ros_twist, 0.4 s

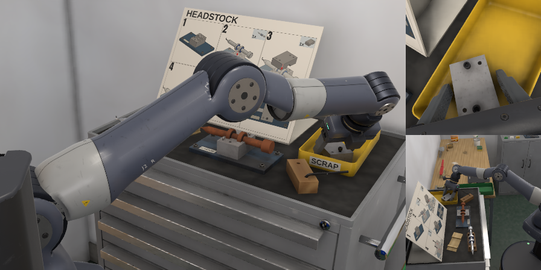R 413 -622 25, 59 4 -81, 7 -100 0, 73. Base. Camera -567 -170 526, 90 -13 -42, -14 -99 2

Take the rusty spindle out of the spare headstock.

twist: {linear: {x: -0.010, y: 0.008, z: 0.044}, angular: {x: -0.03, y: 0.00, z: 0.03}}
gripper: {position: 0.073}
cmd_vel: {linear: {x: 0.000, y: 0.000}, angular: {z: 0.000}}
